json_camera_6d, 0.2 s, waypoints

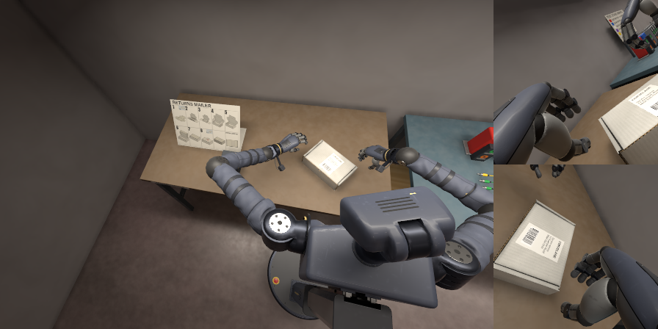R 578 -8 1066, 12 48 87, -48 -74 47, 40, tips 15 19 125, 21 74 125, 4 74 126, -13 75 122, -27 77 109. L 289 -99 1165, 67 3 74, -58 64 50, 40, tips 15 -20 125, 21 -74 125, 4 -75 125, -13 -74 122, -28 -77 110. Base. Camera 2022, -10 -45 -89
{"right": {"position": [0.578, -0.008, 1.066], "rotation": [-0.866, 0.479, -0.142, -0.485, -0.738, 0.469], "gripper": 0.040, "thumb": [0.015, 0.019, 0.125], "index": [0.021, 0.074, 0.125], "middle": [0.004, 0.074, 0.126], "ring": [-0.013, 0.075, 0.122], "little": [-0.027, 0.077, 0.109]}, "left": {"position": [0.289, -0.099, 1.165], "rotation": [0.460, 0.769, -0.444, -0.584, 0.639, 0.501], "gripper": 0.040, "thumb": [0.015, -0.020, 0.125], "index": [0.021, -0.074, 0.125], "middle": [0.004, -0.075, 0.125], "ring": [-0.013, -0.074, 0.122], "little": [-0.028, -0.077, 0.110]}, "base": [0.000, 0.000, 0.000]}

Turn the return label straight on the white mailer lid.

{"right": {"position": [0.578, -0.006, 1.064], "rotation": [-0.867, 0.478, -0.143, -0.485, -0.739, 0.468], "gripper": 0.040, "thumb": [0.015, 0.019, 0.125], "index": [0.021, 0.075, 0.126], "middle": [0.004, 0.074, 0.126], "ring": [-0.013, 0.075, 0.122], "little": [-0.028, 0.076, 0.109]}, "left": {"position": [0.289, -0.098, 1.164], "rotation": [0.460, 0.769, -0.444, -0.584, 0.639, 0.501], "gripper": 0.039, "thumb": [0.015, -0.020, 0.125], "index": [0.021, -0.074, 0.125], "middle": [0.004, -0.075, 0.125], "ring": [-0.013, -0.074, 0.122], "little": [-0.028, -0.077, 0.110]}, "base": [0.000, 0.000, 0.000]}
